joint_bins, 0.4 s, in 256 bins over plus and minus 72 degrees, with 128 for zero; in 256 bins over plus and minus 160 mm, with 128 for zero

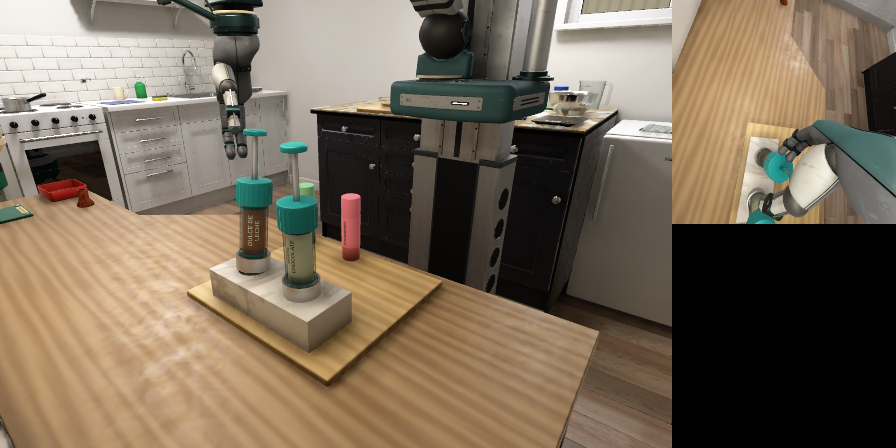R joints -2 42 78 59 123, 674 38 267, 32 51 -80, -41 -68 -61, 58, tips 15 10 125, 24 84 125, 7 83 125. Torso joints 739. Base. Camera 976 530 365, -66 -65 -38, -70 72 -2

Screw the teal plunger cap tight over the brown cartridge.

130 116 149 104 67 155 128 128 128 128 128 128 128 128 128 128 128 128 128
